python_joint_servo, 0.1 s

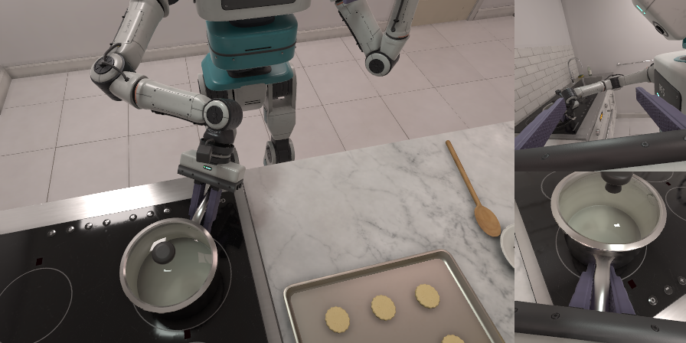R joints 71 30 -71 84 -146 92 83, 657 -255 51, 53 -35 -77, -58 -82 -2, 21. L joints 32 27 31 142 -63 90 0, 280 130 363, 22 -97 -7, -98 -22 -3, 128. Torso joints 378. Camera 982 -211 699, -57 14 -81, 23 97 1
right.servo_j([1.245, 0.528, -1.244, 1.471, -2.554, 1.602, 1.446])
right.gripper.move(0.021)
left.servo_j([0.563, 0.465, 0.549, 2.484, -1.092, 1.576, 0.000])
left.gripper.move(0.128)
torso.move(0.378)

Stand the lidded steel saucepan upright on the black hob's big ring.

right.servo_j([1.235, 0.532, -1.257, 1.495, -2.590, 1.601, 1.469])
right.gripper.move(0.000)
left.servo_j([0.562, 0.465, 0.553, 2.485, -1.089, 1.577, 0.000])
